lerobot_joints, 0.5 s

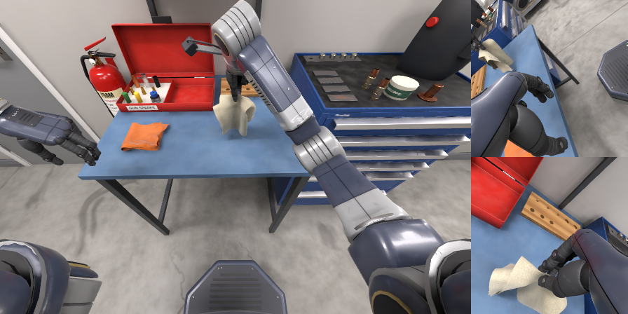R joints -6 77 -38 73 17 -107 45, 598 1 1030, 5 -1 -100, 99 -11 5, 0, tips 15 35 126, 23 48 125, 5 49 125, -10 43 56, -22 42 51. L joints 86 91 -69 83 127 -105 -76, 363 392 1000, 0 0 -100, -8 100 0, 65, tips 15 -7 124, 24 -86 125, 7 -87 125, -10 -41 66, -21 -39 59. Torso joints 485. Base. Head 0 52. Camera 109 2 1339, 61 0 -79, 0 -100 0
{"right_j1.pos": -5.6, "right_j2.pos": 77.4, "right_j3.pos": -38.3, "right_j4.pos": 72.6, "right_j5.pos": 16.8, "right_j6.pos": -107.4, "right_j7.pos": 44.9, "right_grip.pos": 0, "right_thumb_x.pos": 14.6, "right_thumb_y.pos": 34.8, "right_thumb_z.pos": 125.7, "right_index_x.pos": 23.4, "right_index_y.pos": 48.4, "right_index_z.pos": 125.1, "right_middle_x.pos": 5.2, "right_middle_y.pos": 49.2, "right_middle_z.pos": 125.1, "right_ring_x.pos": -10.2, "right_ring_y.pos": 43.1, "right_ring_z.pos": 56.1, "right_little_x.pos": -21.9, "right_little_y.pos": 41.9, "right_little_z.pos": 50.9, "left_j1.pos": 85.7, "left_j2.pos": 90.9, "left_j3.pos": -69.3, "left_j4.pos": 82.9, "left_j5.pos": 126.9, "left_j6.pos": -105.1, "left_j7.pos": -75.9, "left_grip.pos": 68, "left_thumb_x.pos": 14.8, "left_thumb_y.pos": -6.6, "left_thumb_z.pos": 124.3, "left_index_x.pos": 23.5, "left_index_y.pos": -86.3, "left_index_z.pos": 125.5, "left_middle_x.pos": 6.6, "left_middle_y.pos": -87.0, "left_middle_z.pos": 125.0, "left_ring_x.pos": -9.7, "left_ring_y.pos": -40.5, "left_ring_z.pos": 66.3, "left_little_x.pos": -21.2, "left_little_y.pos": -38.8, "left_little_z.pos": 59.4, "t1.pos": 484.7, "forward.pos": 0.0, "left.pos": 0.0, "turn_left.pos": 0.0, "pan.pos": 0.0, "tilt.pos": 51.9}

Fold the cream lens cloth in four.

{"right_j1.pos": -5.8, "right_j2.pos": 78.2, "right_j3.pos": -38.0, "right_j4.pos": 72.0, "right_j5.pos": 17.1, "right_j6.pos": -107.6, "right_j7.pos": 44.2, "right_grip.pos": 0, "right_thumb_x.pos": 18.2, "right_thumb_y.pos": 69.3, "right_thumb_z.pos": 109.9, "right_index_x.pos": 18.8, "right_index_y.pos": 33.3, "right_index_z.pos": 118.4, "right_middle_x.pos": 4.7, "right_middle_y.pos": 36.3, "right_middle_z.pos": 117.4, "right_ring_x.pos": -10.7, "right_ring_y.pos": 42.7, "right_ring_z.pos": 55.6, "right_little_x.pos": -21.3, "right_little_y.pos": 41.1, "right_little_z.pos": 51.5, "left_j1.pos": 85.7, "left_j2.pos": 90.9, "left_j3.pos": -69.3, "left_j4.pos": 82.9, "left_j5.pos": 126.9, "left_j6.pos": -105.1, "left_j7.pos": -75.9, "left_grip.pos": 67, "left_thumb_x.pos": 15.0, "left_thumb_y.pos": -7.4, "left_thumb_z.pos": 125.0, "left_index_x.pos": 23.5, "left_index_y.pos": -86.0, "left_index_z.pos": 125.5, "left_middle_x.pos": 6.6, "left_middle_y.pos": -86.2, "left_middle_z.pos": 125.7, "left_ring_x.pos": -9.7, "left_ring_y.pos": -40.6, "left_ring_z.pos": 66.4, "left_little_x.pos": -20.9, "left_little_y.pos": -38.7, "left_little_z.pos": 59.3, "t1.pos": 484.7, "forward.pos": 0.0, "left.pos": 0.0, "turn_left.pos": 0.0, "pan.pos": -0.1, "tilt.pos": 51.9}
